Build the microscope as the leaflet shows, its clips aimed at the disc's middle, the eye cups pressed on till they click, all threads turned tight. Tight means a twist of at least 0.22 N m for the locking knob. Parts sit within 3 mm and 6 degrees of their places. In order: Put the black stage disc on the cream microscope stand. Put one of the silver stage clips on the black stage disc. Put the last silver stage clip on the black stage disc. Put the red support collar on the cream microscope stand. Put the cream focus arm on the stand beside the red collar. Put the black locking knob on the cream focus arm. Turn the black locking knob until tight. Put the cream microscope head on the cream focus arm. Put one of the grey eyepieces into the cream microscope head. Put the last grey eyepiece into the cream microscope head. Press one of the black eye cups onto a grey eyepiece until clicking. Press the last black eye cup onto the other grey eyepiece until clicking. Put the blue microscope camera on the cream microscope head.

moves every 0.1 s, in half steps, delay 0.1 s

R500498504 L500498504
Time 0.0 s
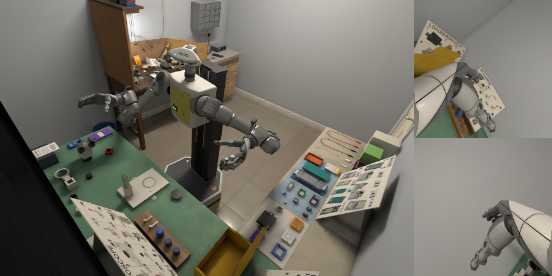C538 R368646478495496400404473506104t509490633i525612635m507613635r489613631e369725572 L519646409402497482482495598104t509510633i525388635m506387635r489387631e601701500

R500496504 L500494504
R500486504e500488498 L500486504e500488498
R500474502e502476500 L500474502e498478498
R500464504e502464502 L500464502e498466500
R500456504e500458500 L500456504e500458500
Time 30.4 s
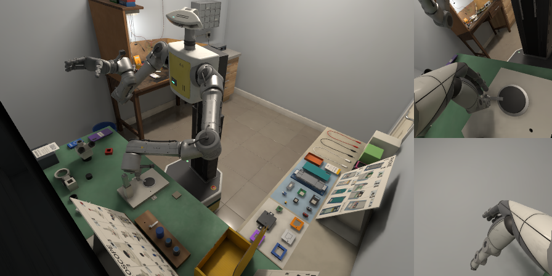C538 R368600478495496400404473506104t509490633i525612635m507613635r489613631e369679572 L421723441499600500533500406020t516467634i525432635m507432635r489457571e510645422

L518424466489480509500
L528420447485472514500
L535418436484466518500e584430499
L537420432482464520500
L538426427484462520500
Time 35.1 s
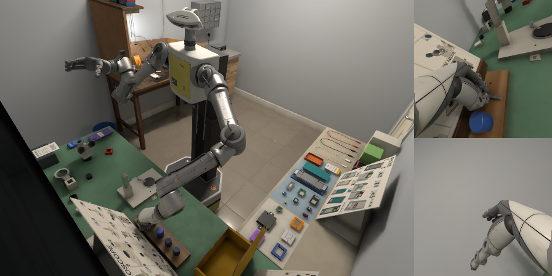C538 R368600478495496400404473506104t509490633i525612635m507613635r489613631e369679572 L450728374500600500600500492001t517457633i526437635m506443634r489457567e533640423

Lt500496499r500500497
Lt500495498r500499497
L500494502t500495498r500499497
L500476502t500494498
L501458506496498500500t499495498r500499498e512470497
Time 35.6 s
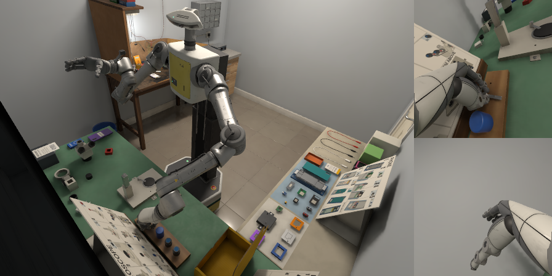C538 R368600478495496400404473506104t509490633i525612635m507613635r489613631e369679572 L450728374500600500600500492002t517458634i526437635m506443634r489456562e533639423

L500444516487492505500t499495499m501500501e534450500
L499442526479484510500t499495499r500498499
L500456534479480512500t499494498i498507498
L498474536481480514500t500492498
L492484539484482516500t500491497i498508497m500501499e549528525
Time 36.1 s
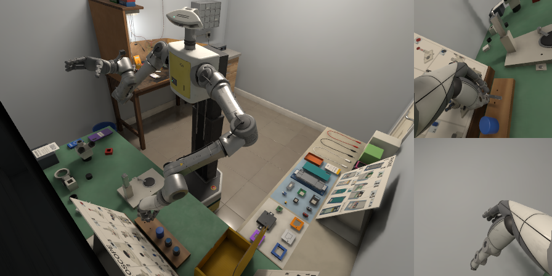C538 R368600478495496400404473506104t509490633i525612635m507613635r489613631e369679572 L449715379495599485600506504002t517458634i526437635m507443635r489454561e546626425

L490488541486484516500t500491497e552568535
L490490551486478518500t499491497
L486490576490466521500t499491497
L486490596496452523500t499491497
L483492604504444522500t499491497
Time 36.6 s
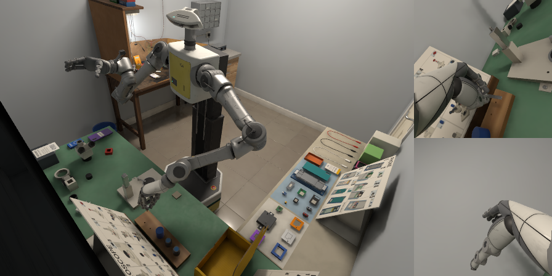C538 R368600478495496400404473506104t509490633i525612635m507613635r489613631e369679572 L446712391485595474595521521001t517458634i526437635m507443634r489454561e558647436

L481498607512442519500t499491497
L481500599523444508500t499491497
L481500583534448494500t499491497
L482506560537456486500t499491497
L486514542534468480500t499491497
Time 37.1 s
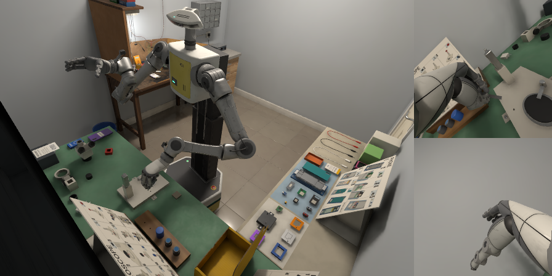C538 R368600478495496400404473506104t509490633i525612635m507613635r489613631e369679572 L441711419489598485567519572001t517458634i526437635m507443634r489454561e548684455

L493528527524480483500t499491497
L498542516513488489500t499491497
L501544508t499493498m500499501r500500499
L500536504502498498500t498494498i498507498
L500522504t498495498
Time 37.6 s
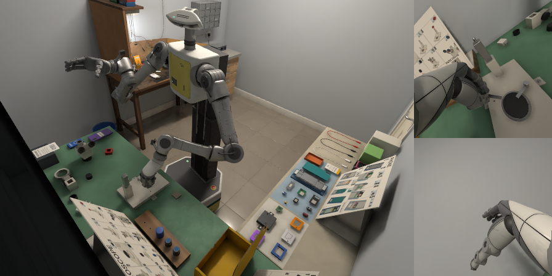C538 R368600478495496400404473506104t509490633i525612635m507613635r489613631e369679572 L440720424499600499558501582002t517458634i526438635m507443635r489454560e541689457

L500508502t498495498
Lt498495498r500500501
Lt498494498
Lt498494498
Lt498494498
Lt498494498
Lt498494498
L500500504t498494498
L502504504500494500500t498494498
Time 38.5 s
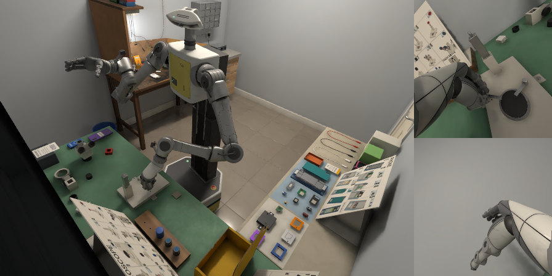C538 R368600478495496400404473506104t509490633i525612635m507613635r489613631e369679572 L440723425500600500557500582002t517458634i525438636m507443635r489454561e541689457

L504506504502488500500t498494498
L502508502502490500500t498494498
L500508502t498494498
L500508504t498494498
L500508504t497494498
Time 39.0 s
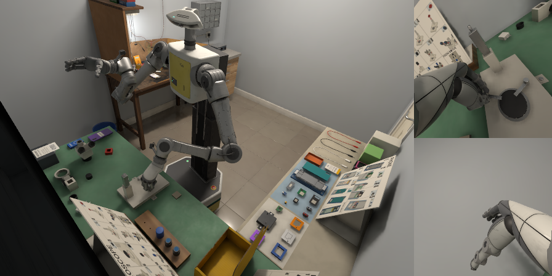C538 R368600478495496400404473506104t509490633i525612635m507613635r489613631e369679572 L440725425500600501552499585002t517458634i525438636m507443635r489454561e540691460

L500510502t497494498
L500510502t497494498
L500508502t497494498
L500506502t497494498
Lt497494498
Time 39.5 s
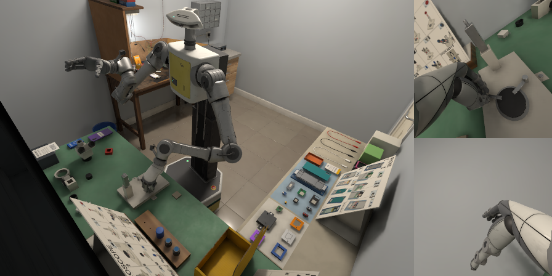C538 R368600478495496400404473506104t509490633i525612635m507613635r489613631e369679572 L440728425500600501552499585002t517458634i525438636m507443635r489454561e540692460

L500500504t497494498
Lt497494498
Lt497494498
Lt498496499i499504499
Lt500499500i500501500m500499500
Lt500501500i500499500
hold
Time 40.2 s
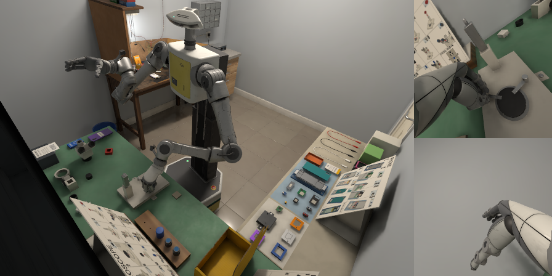C538 R368600478495496400404473506104t509490633i525612635m507613635r489613631e369679572 L440728425500600501552500585003t517459634i526437636m507443634r489454561e540692461

Lt500501500i500499500m500498501
Lt500501500
Lt499504499i500496499m500494500
Lt499506500i500494499m500489500r500502504
Li500496500r500501506
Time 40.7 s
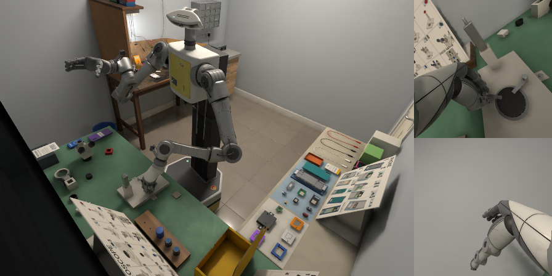C538 R368600478495496400404473506104t509490633i525612635m507613635r489613631e369679572 L440729425500600501552499585007t517461634i526435636m507440635r489454561e540692461

Li500499500m500495500r500501506
Li500502500m500500501r500501506
Lm500501500
Lr500501503
hold
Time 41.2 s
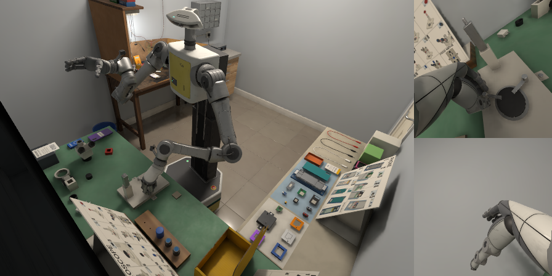C538 R368600478495496400404473506104t509490633i525612635m507613635r489613631e369679572 L440729425500600501552499585018t516466634i526432635m507432635r489456571e540692461

hold
R483496508508502501500 L500478502
R459496512518502502500 L498458504498502500500t500503500i500498500m500498500e496488480
R436496519530504503500 L488446515495506507500t499506500i500494500m500494500e496488484
R416498525539506504500 L473444531487510511500t499509500i500491500m500491500e496500498
R405506530547506505500 L452460554476518521500t498510500i500489500m500489500e494518521
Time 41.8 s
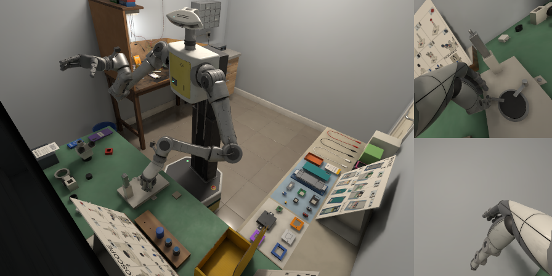C538 R357600480493513401405470503104t509490633i525612635m507613635r489613631e358669579 L438720426496600498555504584026t515470634i526429635m507428635r489456571e540691459

R401516537553508504500 L433480572469526530500t498511500i500489500m500489500e492532541
R406528544555510506500 L423490583473528527500t498510500i500490500m500490500e478538543
R417544547555508506500 L419494585480526518500e459534533
R431562550551508507500 L414498582489524511500e440528519
R445574552547508505500 L412500580498524504500e428522508
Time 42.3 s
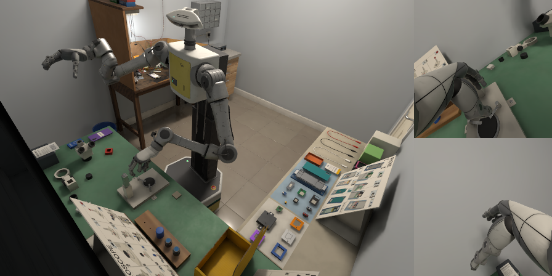C538 R332611491485556419406466494104t509490633i525612635m507613635r489613631e345652596 L418715445475595480568532566054t513484634i526414635m507414635r489456571e532699468

R464584554541506504500 L414500578502524502500e422518502
R480590553535506504500 L414498578502522502500e420514503
R493594551529506505500 L416500580502522502500e418510505
R500594552526504503500 L416498580502522502500e418506507
R504596552525502503500 L416498578502524500500e416502507
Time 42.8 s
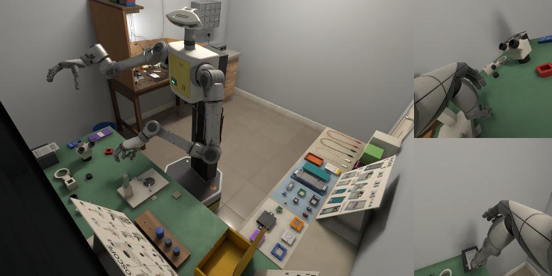C538 R325636506479579443407466488104t509490633i525612635m507613635r489613631e346655613 L394715467470594486580533551055t513485634i526414635m507413635r489456571e510703470

R505598550525504503500 L414498578502524496500e410496504
R507598548524504501500 L412498576504524485500e389484496
R505598548524504501500 L411498574505526473500e370470492
R505598550523504504500 L419500567506526465500e367458494
R505596550523502504500 L430506560508524463500e377454501
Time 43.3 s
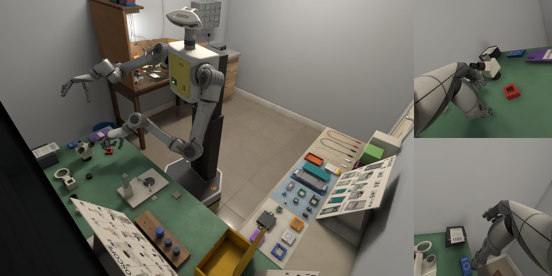C538 R325664521475589462407467484104t509490633i525612635m507613635r489613631e352663627 L371716488482598494593519532055t513485634i526413635m507413635r489456571e479697470

R507590546522502502500 L452518541507518473500e416464503
R506580540520504502500 L474530523504510483500e455474493
R507562529516502502500 L493536509503504494500e484480484
R506544519510502503500 L500532500e499492488
R505522510506502501500 L502520498
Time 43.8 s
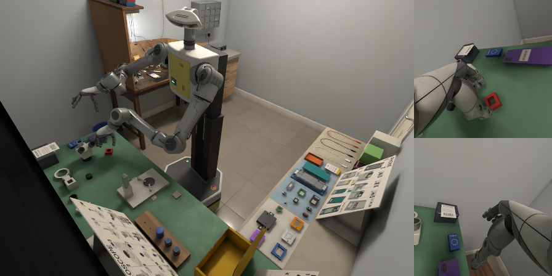C538 R326686532472594479408468480104t509490633i525612635m507613635r489613631e357667635 L362723497500600499598500521055t513485634i526413635m507413635r489456571e467691469

R502506504502500500500 L504510500
L502504500
L502502500
hold
L504498500
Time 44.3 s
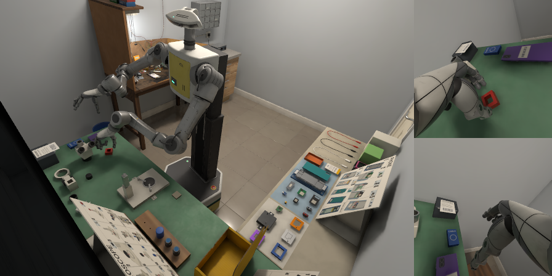C538 R326688533472594480408468480104t509490633i525612635m507613635r489613631e357667635 L362726497500600500598500521055t513485634i526413635m507413635r489456571e467691469

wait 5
R506496499 L504498498
hold
L504498498
R504496500
hold
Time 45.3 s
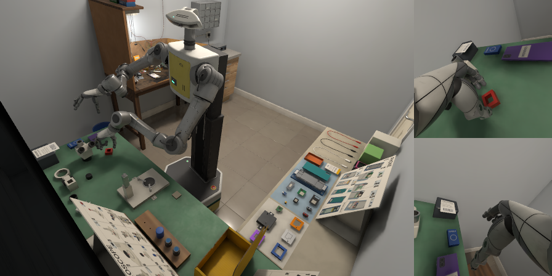C538 R327687533472594480408468480104t509490633i525612635m507613635r489613631e357667635 L362726496500600500598500521055t513485634i526413635m507413635r489456571e468692469

L504502500
L504514500
L504526498
L502532498
L502530500
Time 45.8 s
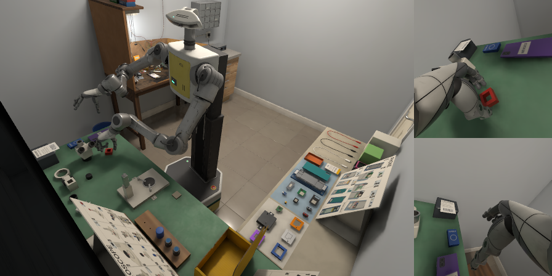C538 R327687533472594480408468480104t509490633i525612635m507613635r489613631e357667635 L362731496500600500598500521055t513485634i526413635m507413635r489456571e469693470

L502516500500500500500
hold
hold
Lt501496500i500502500m500501500
Lt501493500i500505500m500505500
Lt502490500i500508500m500508500
